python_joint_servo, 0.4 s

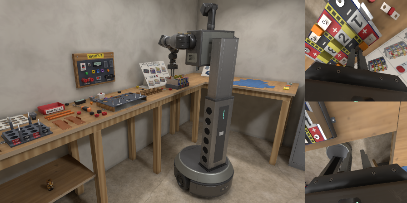R joints 105 38 -118 108 -69 6 -44, 501 -290 1033, 0 0 -100, 38 -92 0, 27. L joints 93 -6 -115 65 -68 13 129, 571 8 978, -1 0 -100, 56 83 0, 9. Torso joints 845. Base. Camera -1140 1154 1321, 84 -44 -30, -46 -89 0
right.servo_j([1.835, 0.671, -2.057, 1.891, -1.204, 0.098, -0.774])
right.gripper.move(0.027)
left.servo_j([1.627, -0.099, -2.003, 1.140, -1.191, 0.235, 2.245])
left.gripper.move(0.009)
torso.move(0.845)
base.move(0.000, 0.000, 0.000)

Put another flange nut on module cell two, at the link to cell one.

right.servo_j([1.835, 0.670, -2.056, 1.890, -1.204, 0.099, -0.775])
left.servo_j([1.643, -0.101, -2.040, 1.159, -1.153, 0.252, 2.069])
left.gripper.move(0.000)
